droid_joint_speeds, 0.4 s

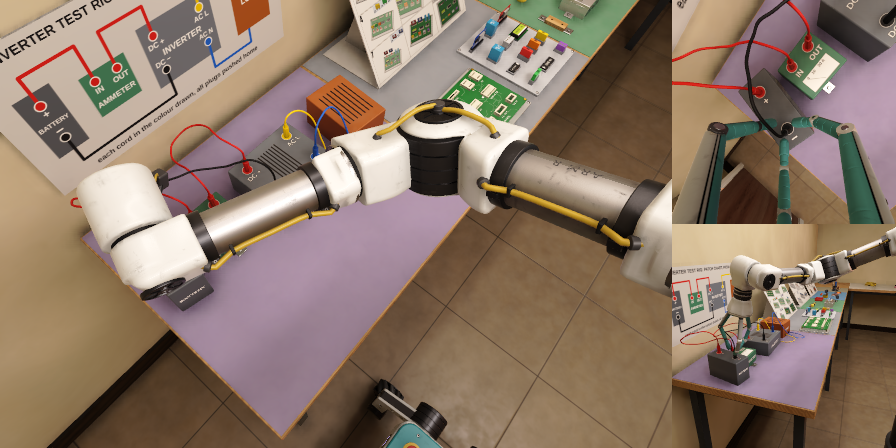R joints 66 11 -81 84 51 -89 -118, 656 44 131, 26 -4 -97, -96 -16 -25, 28, tips 0 -19 199, 18 10 199, -19 12 199. Torso joints 464. Base. Camera 267 91 819, 28 -37 -88, -76 -65 3

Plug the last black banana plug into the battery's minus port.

[0.08, -0.14, 0.06, -0.38, 0.27, -0.10, -0.22, 0.85, 0.000, 0.000, 0.000, 0.000, 0.000, 0.000, 0.009, -0.006, 0.000, -0.001, 0.000, 0.000, 0.000]
